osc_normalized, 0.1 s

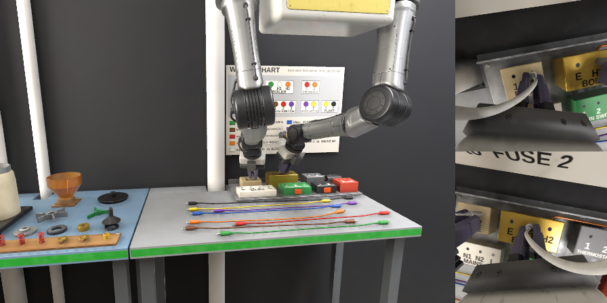R 320 -30 84, 46 17 -87, 34 -94 0, 11. L 319 97 67, 46 -17 -87, -35 -94 0, 11. Base. Camera -770 379 368, 97 -16 -19, -16 -99 0

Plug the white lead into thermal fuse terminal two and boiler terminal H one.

[0.006, 0.001, 0.019, -0.006, 0.008, -0.001, 0.45, 0.007, -0.005, 0.012, 0.000, 0.000, 0.000, 0.56, 0.000, 0.000, 0.000]
